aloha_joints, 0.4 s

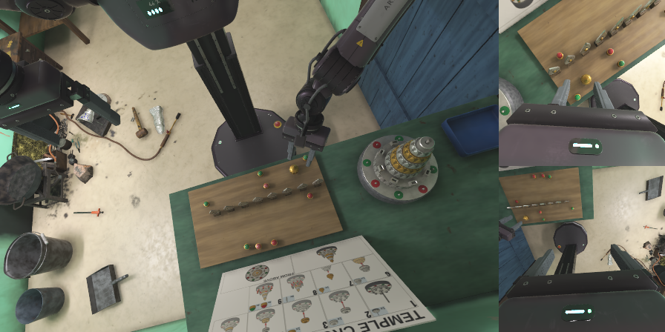R joints 158 45 -125 125 -81 46 159, 363 -200 456, 0 0 -100, 0 -100 0, 110. L joints 78 64 -117 120 -32 -26 -88, 405 175 95, 32 -26 -91, -63 -78 0, 45. Torso joints 871. Base. Camera 640 101 778, -35 -10 -93, 23 95 -19
[1.370, 1.109, -2.046, 2.102, -0.563, -0.449, -1.542, 0.41, 2.766, 0.783, -2.189, 2.181, -1.408, 0.809, 2.772, 1.00, 0.871, 0.000, 0.000, 0.000]

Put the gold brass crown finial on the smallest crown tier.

[1.394, 0.864, -1.949, 1.995, -0.948, -0.424, -1.024, 0.41, 2.767, 0.785, -2.188, 2.182, -1.408, 0.809, 2.772, 1.00, 0.871, 0.000, 0.000, 0.000]
